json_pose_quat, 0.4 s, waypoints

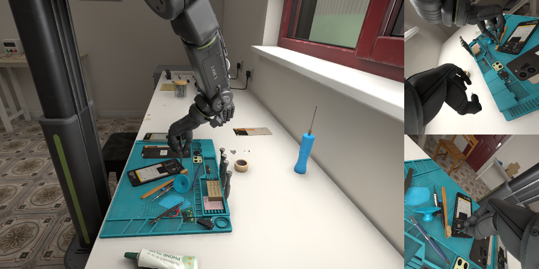R 302 -223 828, -2 5 -100, -100 0 2, 1, tips 13 30 105, 19 40 105, 5 47 106, -8 35 52, -18 33 47. L 434 -70 845, -6 0 -100, -13 99 1, 14, tips 14 -21 91, 14 -59 92, 5 -37 63, -8 -33 55, -18 -33 50. Base. Camera 324 -808 1180, 6 89 -45, 100 -6 2
{"right": {"position": [0.302, -0.223, 0.828], "rotation": [0.011, -0.706, 0.708, 0.023], "gripper": 0.001, "thumb": [0.013, 0.030, 0.105], "index": [0.019, 0.040, 0.105], "middle": [0.005, 0.047, 0.106], "ring": [-0.008, 0.035, 0.052], "little": [-0.018, 0.033, 0.047]}, "left": {"position": [0.434, -0.070, 0.845], "rotation": [0.028, 0.063, -0.998, -0.001], "gripper": 0.014, "thumb": [0.014, -0.021, 0.091], "index": [0.014, -0.059, 0.092], "middle": [0.005, -0.037, 0.063], "ring": [-0.008, -0.033, 0.055], "little": [-0.018, -0.033, 0.050]}, "base": [0.000, 0.000, 0.000]}

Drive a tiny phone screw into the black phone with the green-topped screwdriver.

{"right": {"position": [0.302, -0.224, 0.836], "gripper": 0.000, "thumb": [0.012, 0.034, 0.104], "index": [0.019, 0.039, 0.105], "middle": [0.006, 0.044, 0.105]}, "left": {"rotation": [0.029, 0.064, -0.998, -0.001], "thumb": [0.014, -0.020, 0.091], "index": [0.014, -0.058, 0.092], "little": [-0.018, -0.032, 0.050]}}
